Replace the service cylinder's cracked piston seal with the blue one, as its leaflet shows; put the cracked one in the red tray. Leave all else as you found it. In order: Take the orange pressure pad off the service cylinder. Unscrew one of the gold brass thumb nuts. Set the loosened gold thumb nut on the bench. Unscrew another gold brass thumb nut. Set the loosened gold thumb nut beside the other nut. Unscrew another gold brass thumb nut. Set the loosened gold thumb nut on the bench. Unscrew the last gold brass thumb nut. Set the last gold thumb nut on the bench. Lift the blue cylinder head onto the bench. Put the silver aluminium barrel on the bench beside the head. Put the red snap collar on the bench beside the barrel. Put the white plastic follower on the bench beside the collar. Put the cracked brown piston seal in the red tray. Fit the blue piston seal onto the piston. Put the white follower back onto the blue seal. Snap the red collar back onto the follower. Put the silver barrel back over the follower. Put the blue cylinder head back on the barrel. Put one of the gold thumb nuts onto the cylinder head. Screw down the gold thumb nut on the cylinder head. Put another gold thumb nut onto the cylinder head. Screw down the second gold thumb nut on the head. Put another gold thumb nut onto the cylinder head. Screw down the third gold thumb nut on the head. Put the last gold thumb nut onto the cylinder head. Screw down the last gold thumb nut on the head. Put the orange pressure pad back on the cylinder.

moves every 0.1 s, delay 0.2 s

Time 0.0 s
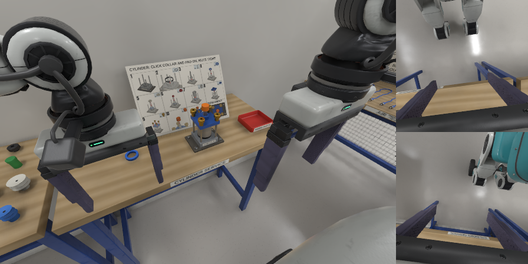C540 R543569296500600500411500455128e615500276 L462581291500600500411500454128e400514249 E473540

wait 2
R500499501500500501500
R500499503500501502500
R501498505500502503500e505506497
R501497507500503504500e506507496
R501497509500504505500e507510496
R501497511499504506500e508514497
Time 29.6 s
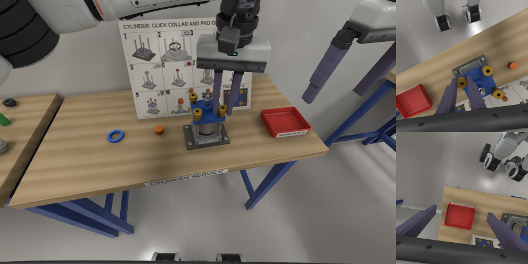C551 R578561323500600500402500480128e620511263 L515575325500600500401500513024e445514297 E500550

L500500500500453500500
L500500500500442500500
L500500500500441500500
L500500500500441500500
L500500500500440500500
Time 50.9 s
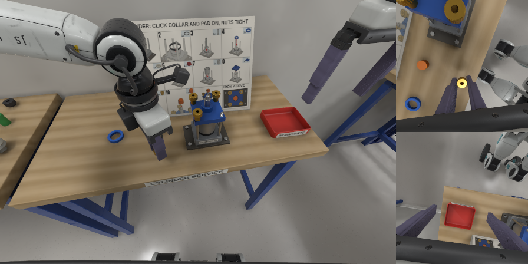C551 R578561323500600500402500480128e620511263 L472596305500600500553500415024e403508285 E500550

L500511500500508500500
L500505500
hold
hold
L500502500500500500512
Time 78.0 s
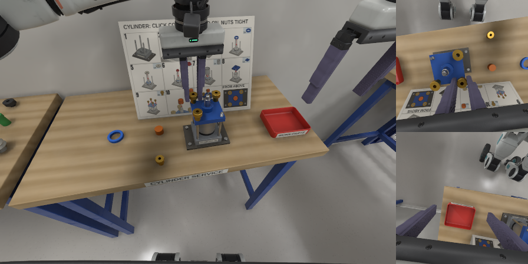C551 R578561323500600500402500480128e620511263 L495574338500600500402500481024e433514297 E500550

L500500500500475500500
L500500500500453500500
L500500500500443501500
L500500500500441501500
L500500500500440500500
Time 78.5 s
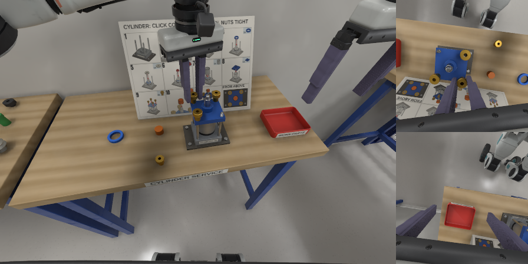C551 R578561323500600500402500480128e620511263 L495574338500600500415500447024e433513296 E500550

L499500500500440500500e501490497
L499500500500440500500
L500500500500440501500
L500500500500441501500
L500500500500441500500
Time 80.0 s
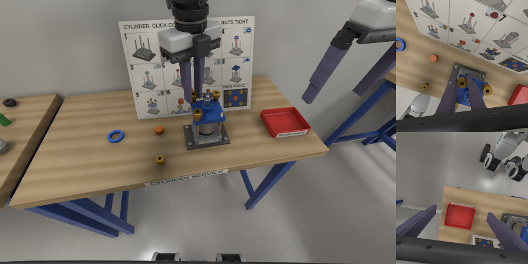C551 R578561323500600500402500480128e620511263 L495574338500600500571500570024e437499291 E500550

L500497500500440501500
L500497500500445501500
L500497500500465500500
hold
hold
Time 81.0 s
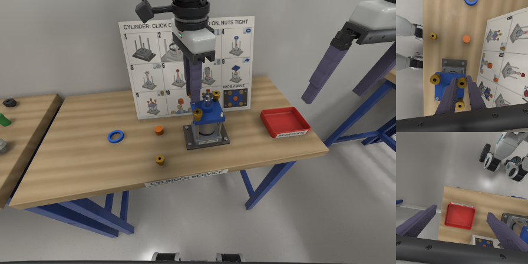C551 R578561323500600500402500480128e620511263 L495573338500600500460500592024e442493287 E500550

L486497490499552500500
L480506486499555500500
L477513484500556500500e468505499
L477517484500556500500e468507499
L479520485500557500500e470512501
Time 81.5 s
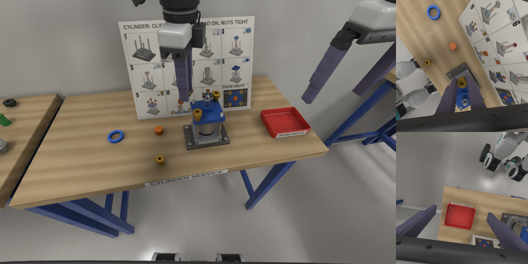C551 R578561323500600500402500480128e620511263 L489570333500600500532500595024e432493287 E500550

L480522486499558500500
L481524486499558500500
L482525487499558500500
L483526488499558500500
L485527489500557500500e480518500
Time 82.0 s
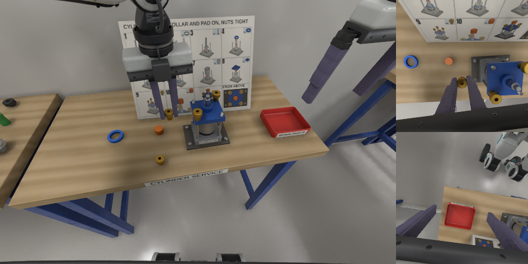C551 R578561323500600500402500480128e620511263 L478581325500600500599500517024e415500287 E500550

L487528491500556499500e483517500
L489528492499555500500
L492527495499554500500
L496523497500550500500
L498516498500531500500
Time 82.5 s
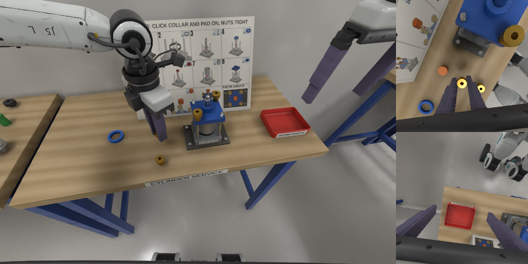C551 R578561323500600500402500480128e620511263 L470596320500600499562500422024e405511288 E500550

L500510499
L500506500500501500500
hold
hold
L500501501500500500512
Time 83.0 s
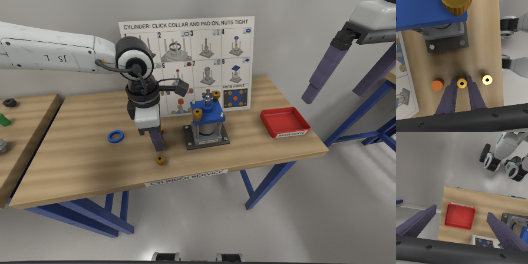C551 R578561323500600500402500480128e620511263 L469604319499600499519500402024e404517289 E500550

hold
hold
hold
L500494500
L500484500
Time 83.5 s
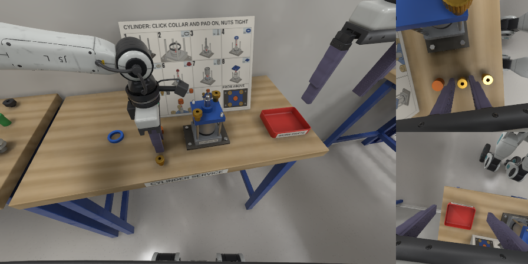C551 R578561323500600500402500480128e620511263 L469605319500600499519500402036e403518289 E500550

L501472500500507500500e500485495
L503463500500518500497
L507457501500529500500
L510456501500537500500
L517458501500543500500
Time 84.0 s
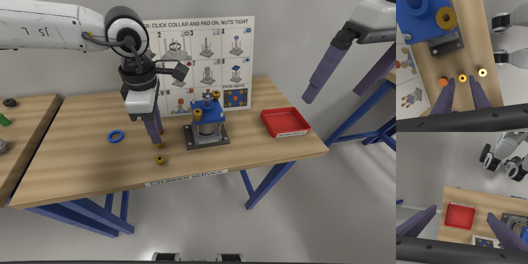C551 R578561323500600500402500480128e620511263 L470591319500600500501500400036e403512287 E500550

L524461502500549500500
L531467502499553500500e529491509
L536475503499556501500
L538484503500557500500
L535494503500557500500
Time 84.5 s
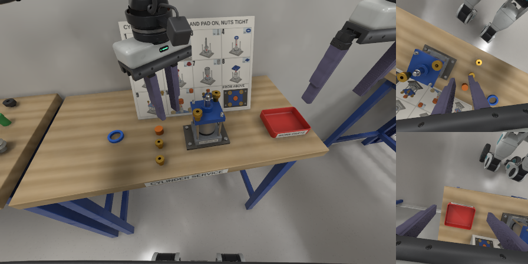C551 R578561323500600500402500480128e620511263 L482570320500600500423500437033e412507289 E500550

L528502502500557500500
L521508501500555499500e518510507
L512513501501551499500e508510505
L505516501501547499500e501512504
L501514500500541500500
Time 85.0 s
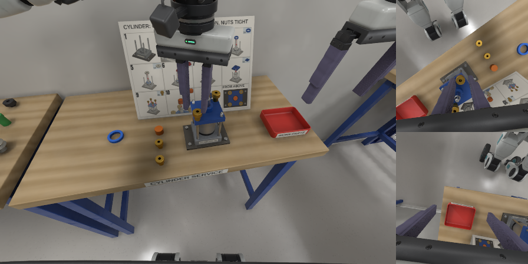C551 R578561323500600500402500480128e620511263 L498570321500600499407500536033e428510295 E500550

L499510500500533500500
L500505500500523500500
hold
L500500500500502500500
hold
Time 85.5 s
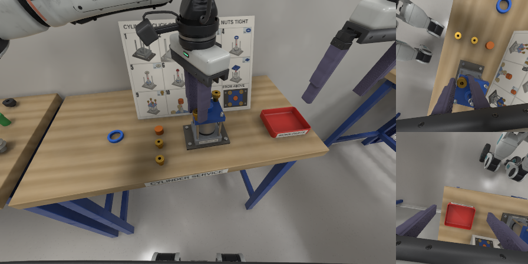C551 R578561323500600500402500480128e620511263 L498575321500600500443500582033e428516297 E500550

hold
L500500500500500500467
hold
hold
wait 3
L500500500500486500500
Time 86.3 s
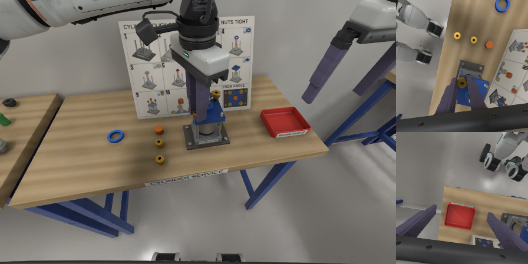C551 R578561323500600500402500480128e620511263 L499575321500600500445500583024e428516297 E500550

L500500500501462500500
L500500500501446500500
L500500500500441500500e500490497
L500500500500440500500
L500500500500440500500
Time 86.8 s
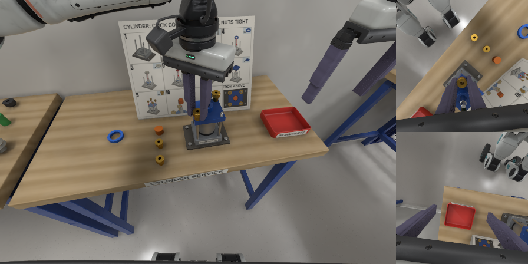C551 R578561323500600500402500480128e620511263 L499575321500600500408500539024e428514296 E500550

L500500500500441500500
L500500500500441500500e501489496
L500500500500440500500
L500500500500440500500
L500500500500440500500
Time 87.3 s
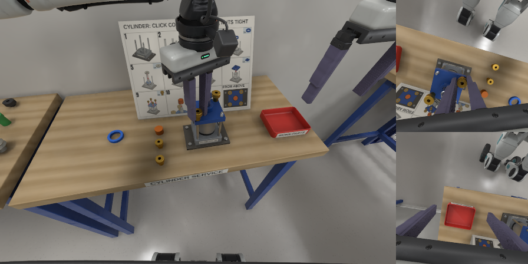C551 R578561323500600500402500480128e620511263 L499575321500600500418500443024e428509294 E500550

L500500500500441500500e502487495
L500500500500441500500
L500500500500440500500
L500500500500440500500
L500500500500441500500e505485492
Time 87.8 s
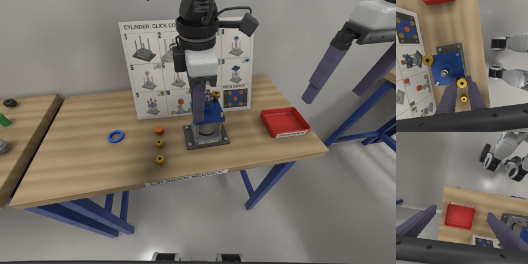C551 R578561323500600500402500480128e620511263 L498575321500600500527500404024e429503292 E500550

L500500500500441500500
L500500500500440500500
L500500500500440500500
L500500500500440500500
L500500500500441500500e509484490
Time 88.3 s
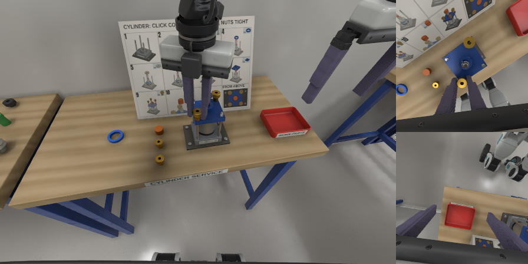C551 R578561323500600500402500480128e620511263 L499575321500600500599500483024e432496288 E500550

L500500500500441500500
L500501500500440500500
L500501500500440501500
L500501500500441501500
L500501500500441500500
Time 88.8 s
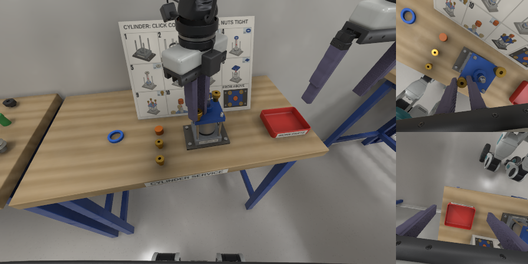C551 R578561323500600500402500480128e620511263 L499575321500600500558500582024e437488283 E500550

L500500500500454500510
L500500500500478501509
hold
L500500500500500500500
L500500500500500500500
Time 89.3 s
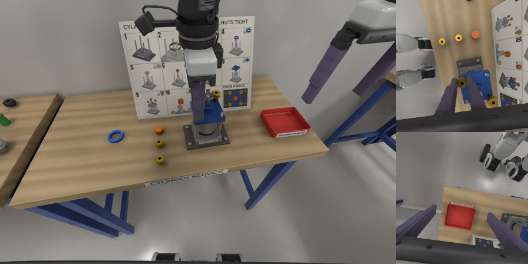C551 R578561323500600500402500480128e620511263 L499575321500600500486500599024e442482278 E500550

hold
L500500500
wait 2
L500500500500525500500
L500500500500550500500
L499501500500559500500e488512511
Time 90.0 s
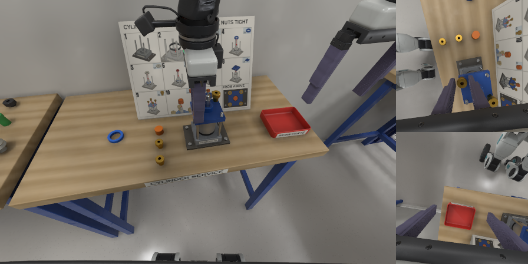C551 R578561323500600500402500480128e620511263 L498575321500600500491500600033e442483278 E500550

L500501500500559500500
L500500500500560500500
L500500500500560500500
L500500500500559500500
L500500500500559500500
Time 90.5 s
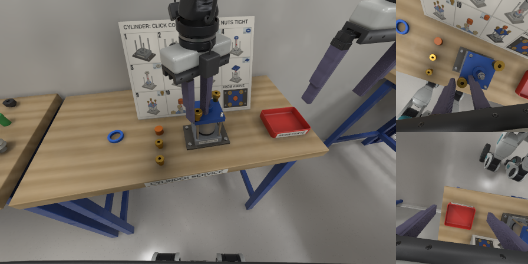C551 R578561323500600500402500480128e620511263 L498575321500600500585500553033e436489284 E500550

L500500500500559500500e494512507
L500500500500559500500
L500500500500560500500
L500501500500560500500
L500501500499559500500
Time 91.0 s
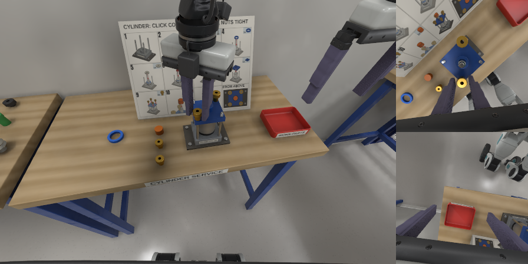C551 R578561323500600500402500480128e620511263 L498575321500600500585500447033e431497289 E500550

L500500500499559500500e498511505
L500500500500560500500
L500500500500560500500
L500500500500559500500
L500500501500559500500
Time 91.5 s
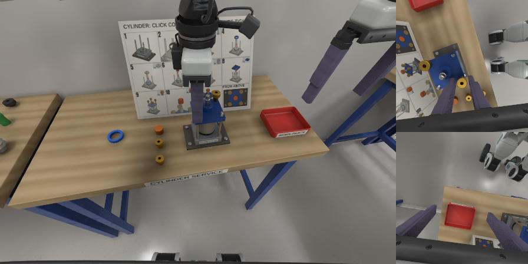C551 R578561323500600500402500480128e620511263 L498575321500600500488500401033e429504292 E500550

L500500500500560500500e499508503
L500500500500560500500
L500500500500559500500
L500501500500555500467
L500500500500535500500
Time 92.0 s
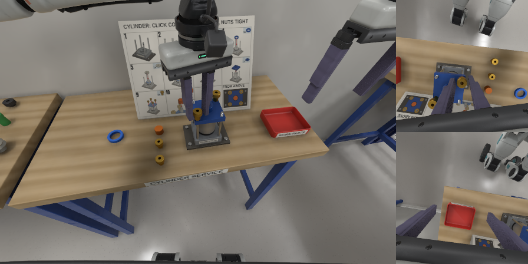C551 R578561323500600500402500480128e620510263 L498574321500600500406500467033e428510295 E500550

hold
hold
hold
L500500500500500501500
L500500500500496501500
L500500500500475500500
